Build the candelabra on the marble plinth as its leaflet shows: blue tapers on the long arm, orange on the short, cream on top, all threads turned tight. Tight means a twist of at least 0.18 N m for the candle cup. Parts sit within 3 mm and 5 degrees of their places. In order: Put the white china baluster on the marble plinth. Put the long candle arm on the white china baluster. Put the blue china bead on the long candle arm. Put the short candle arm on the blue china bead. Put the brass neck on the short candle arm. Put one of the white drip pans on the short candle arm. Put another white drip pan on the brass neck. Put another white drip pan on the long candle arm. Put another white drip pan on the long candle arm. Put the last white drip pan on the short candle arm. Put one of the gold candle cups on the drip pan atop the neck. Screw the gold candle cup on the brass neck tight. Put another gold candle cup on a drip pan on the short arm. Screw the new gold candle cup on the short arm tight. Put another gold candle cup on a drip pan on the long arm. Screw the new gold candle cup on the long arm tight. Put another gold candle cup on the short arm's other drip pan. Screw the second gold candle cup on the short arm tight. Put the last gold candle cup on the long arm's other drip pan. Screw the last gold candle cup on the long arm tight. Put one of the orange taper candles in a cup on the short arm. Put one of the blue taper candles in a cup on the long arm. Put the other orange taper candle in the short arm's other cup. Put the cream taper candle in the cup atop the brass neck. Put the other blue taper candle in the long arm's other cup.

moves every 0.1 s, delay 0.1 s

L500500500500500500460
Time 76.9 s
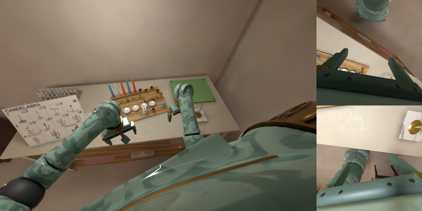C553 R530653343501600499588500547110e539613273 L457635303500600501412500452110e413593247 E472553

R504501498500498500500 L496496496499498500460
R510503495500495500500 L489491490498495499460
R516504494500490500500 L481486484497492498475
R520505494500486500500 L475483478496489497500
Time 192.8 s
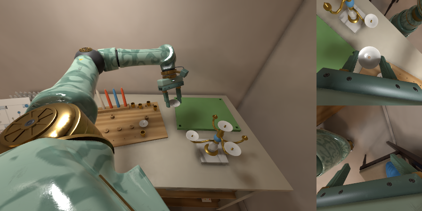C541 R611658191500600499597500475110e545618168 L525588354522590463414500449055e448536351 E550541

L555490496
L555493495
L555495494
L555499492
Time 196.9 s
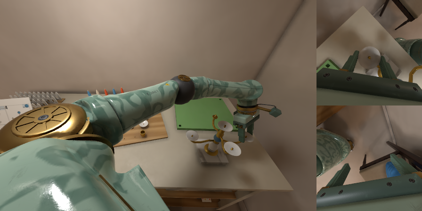C541 R611658191500600499597500475110e545618168 L600612324522591464415500447055e518551327 E550541

hold
hold
L500500500
L500498500
L499489501
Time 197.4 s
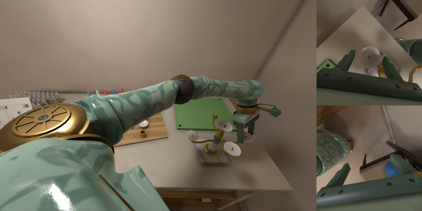C541 R611658191500600499597500475110e545618168 L600612324522591464415500447074e518551327 E550541

L497477504
L493467509
L489461514
L484458520
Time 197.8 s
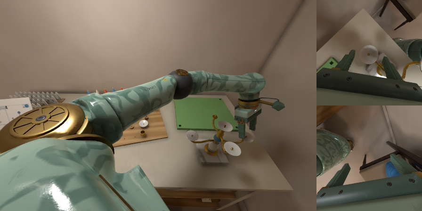C541 R611658191500600500597500475110e545618168 L598601327522591464415500447074e514544332 E550541

L478460526
L470467530
L464475533
L459486534
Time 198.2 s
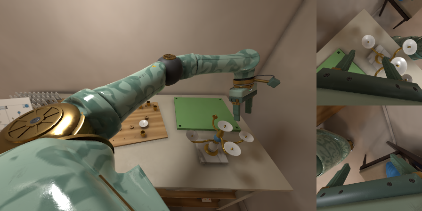C541 R611658191500600500597500475110e545618168 L589587337523591464415500447074e506538338 E550541

L456496532
L454504531
L452509528
L452514525e458505513
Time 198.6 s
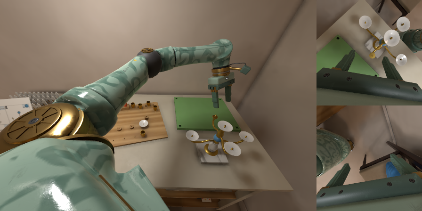C541 R611658191500600500597500475110e545618168 L568585352523591464415500447074e485538349 E550541

L451517523499501500500e460506511
L451520520499503500500
L451522517500503501500
L451522515500504501500
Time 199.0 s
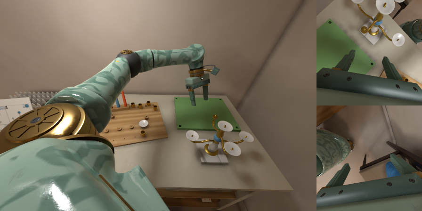C541 R611658191500600500597500475110e545618167 L547592362522590463414500449074e467542352 E550541

L450523513500504501500
L450524511500504500500
L451524508500505500500
L451524506500505501500
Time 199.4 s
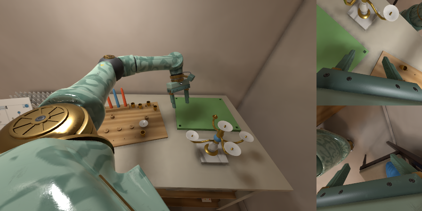C541 R611658191500600500597500475110e545618167 L525603367520591462411500454074e450546351 E550541

L450524505500505501500
L450524503499504500500
L450524501499504500500
L451523498500504500500
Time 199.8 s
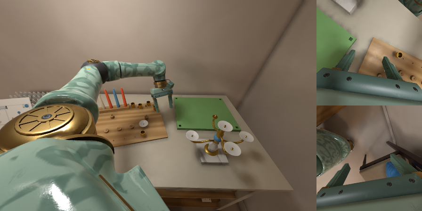C541 R611658191500600500597500475110e545618167 L507612369517590461408500460074e440548349 E550541

L453522496500503500500
L458519495500503501500
L465517495
L474514495500501500500
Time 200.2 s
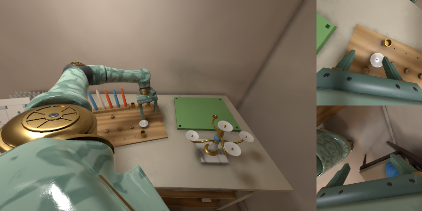C541 R611658191500600500597500475110e545618168 L487622367515590460406500465074e427548344 E550541

L482510496500501500500
L490505498
hold
hold
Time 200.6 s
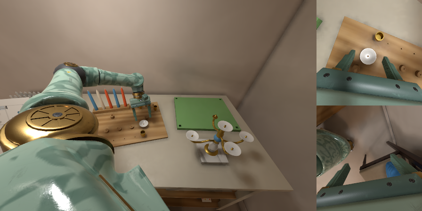C541 R611658191500600499597500475110e545618168 L478627366514591460406500466074e423547342 E550541

hold
hold
L500508499
L499518499
L499523500
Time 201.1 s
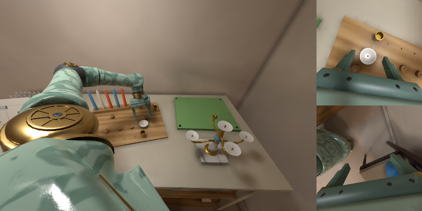C541 R611658191500600499597500475110e545618168 L478629366514591460406500466074e424548342 E550541

L499524500
L499521499
L500517499
L500509500
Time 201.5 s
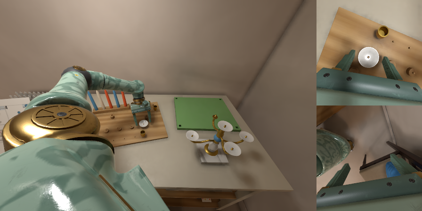C541 R611658191500600499597500475110e545618167 L478639366514590460406500466074e427552344 E550541

hold
hold
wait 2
L500500500500500500477
hold
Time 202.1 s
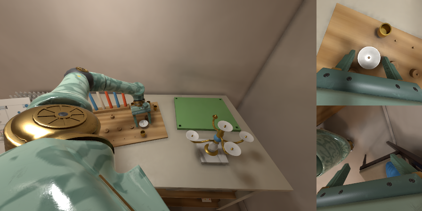C541 R611658191500600499597500475110e545618168 L478641366514591460406500466074e428552344 E550541

hold
hold
L500498499
L503490499
L509482498
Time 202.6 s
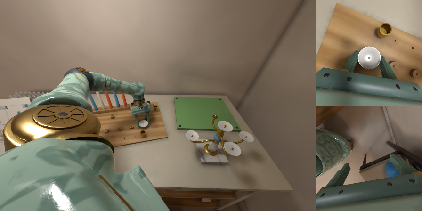C541 R611658191500600499597500475110e545618167 L478640365514591460406500466055e427551343 E550541

L522478495
L535478493e512495506
L544478492500497500500
L548477492500495500500
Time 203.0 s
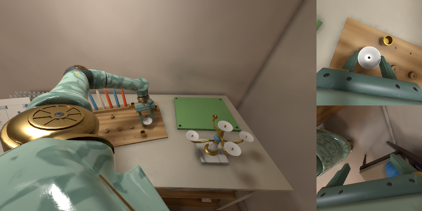C541 R611658191500600499597500475110e545618168 L487632364514591460406500466055e429550345 E550541

L549476491500493500500
L549475491500492499500
L549474492500492499500
L549474492500491500500
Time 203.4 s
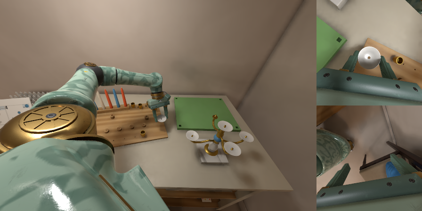C541 R611658191500600499597500475110e545618168 L511621360519591462411500455055e441549349 E550541

L549474492500490500500
L549474493500490499500
L548474494500491499500
L548474494500491499500
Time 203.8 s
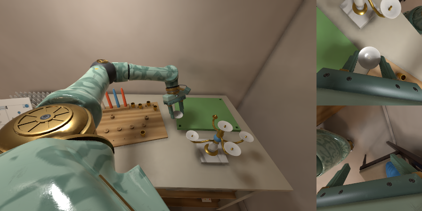C541 R611658191500600499597500475110e545618168 L532609357524591465418500443055e454547352 E550541

L547474493500491500500
L545474493501492500500
L539477494501494499500
L533481495500496499500
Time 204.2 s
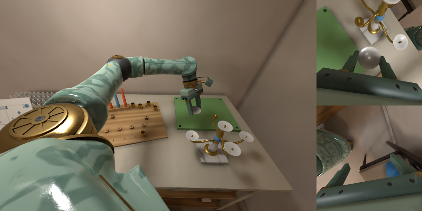C541 R611658191500600499597500475110e545618168 L550599355527591468425499434055e466544352 E550541

L526486496500497499500
L519490497
L509495498
L503498499
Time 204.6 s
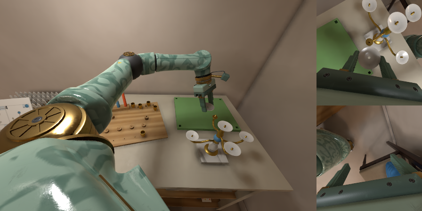C541 R611658191500600499597500475110e545618168 L562593353530590469428500431055e475541351 E550541

hold
hold
L507501492e507496499
L514503485500500501500
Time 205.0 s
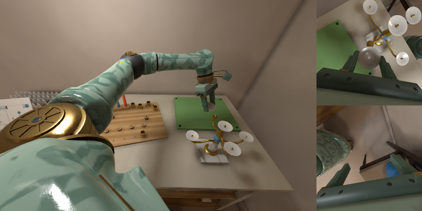C541 R611658191500600499597500475110e545618168 L563593353530590469428500431055e476541351 E550541

L515504484
L512505487
L507506492
L504506496
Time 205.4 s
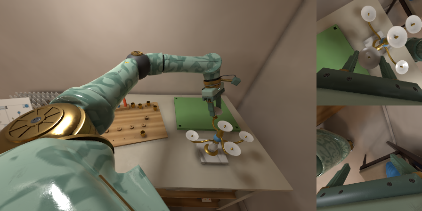C541 R611658191500600499597500475110e545618168 L569595346529591469428500431055e482541349 E550541

L502503498
hold
hold
hold
L499501500
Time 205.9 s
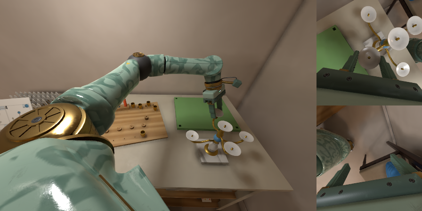C541 R611658191500600499597500475110e545618168 L570596346529591469428500431055e483541349 E550541

L499503500
L499506500
L500508500
L500509499
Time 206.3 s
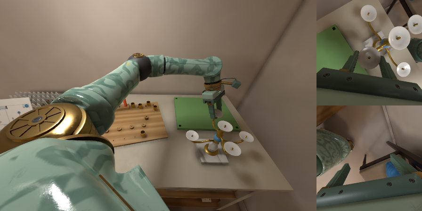C541 R611658191500600499597500475110e545618168 L570598346529591469428500431055e483543349 E550541

L500508499
hold
hold
L499500500
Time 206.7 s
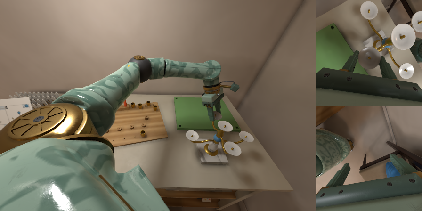C541 R611658191500600499597500475110e545618168 L570601346529591469428500431055e483544349 E550541

L499500500
L499500500500500500519
hold
hold
hold
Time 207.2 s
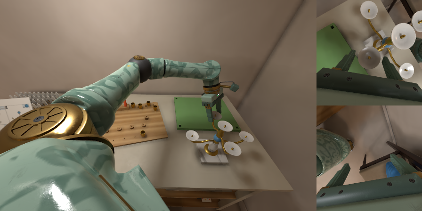C541 R611658191500600499597500475110e545618168 L569601346529591469428500431074e483544349 E550541

L500498500
L497492503500502500500
L492486507500505500500
L481492515499510500500
L471502523499515500500
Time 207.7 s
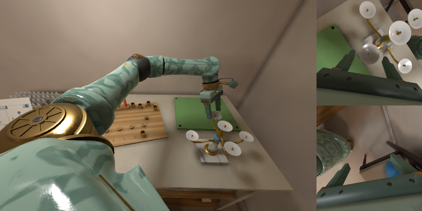C541 R611658191500600500597500475110e545618168 L565597350527591467422500437074e481543350 E550541

L465508527499517499500
L464509526499518499500
L465510523499519500500
L467509521499519500500
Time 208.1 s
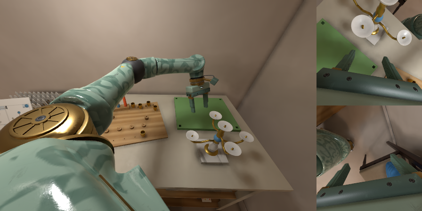C541 R611658191500600500597500475110e545618168 L550601361517590460408500460074e476546351 E550541

L468509521499519500500
L469509520500519500500
L470509518500519501500
L471508517500518501500
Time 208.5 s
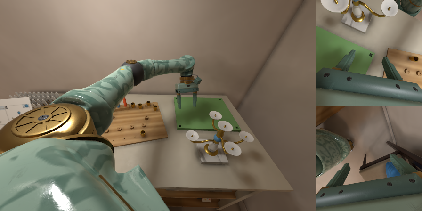C541 R611658191500600499597500475110e545618167 L538605368507589456401500484074e475548351 E550541

L472508516499519500500
L471508516499519500500
L472507515500519501500
L473506515500519501500
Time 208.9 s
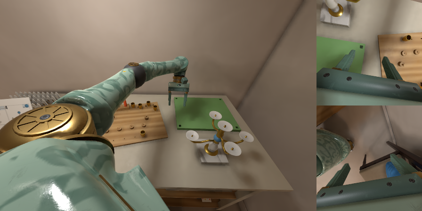C541 R611658191500600499597500475110e545618167 L524609376493589455401500516074e478551350 E550541

L473506515500519501500
L473507515500519501500
L473507515500519501500
L473506515499519500500
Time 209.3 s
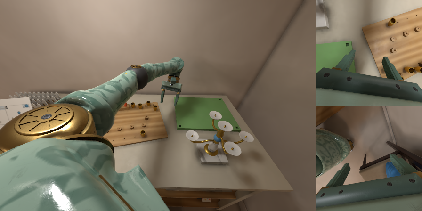C541 R611658191500600499597500475110e545618168 L512612383480588458410500543074e480552349 E550541

L472506515499518501500
L472507514500518501500
L471506514500519501500
L470506515500519501500
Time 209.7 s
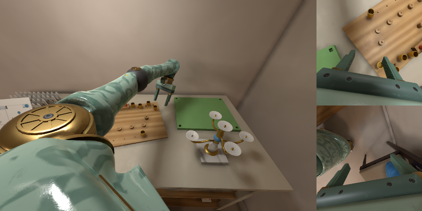C541 R611658191500600499597500475110e545618168 L500615389468588464426500567074e478554349 E550541

L470506516500519500500
L469506516500519500500
L467507516500519501500
L466507516500519501500
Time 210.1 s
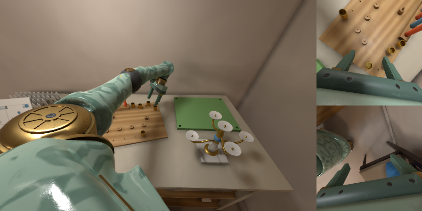C541 R611658191500600500597500475110e545618168 L486618396458587475448500585074e471556350 E550541

L464507517500518500500e476499503
L462507517500518501500
L460507517500519501500
L459507517500519500500
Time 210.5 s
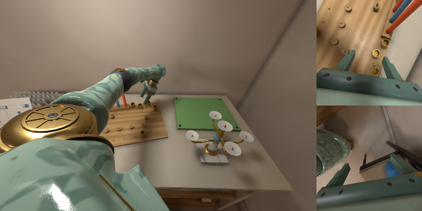C541 R611658191500600500597500475110e545618168 L470621404452587487473500596074e460556351 E550541

L461507515500517500500
L465506513500514500500
L472506510500510501500
L480505506500506501500
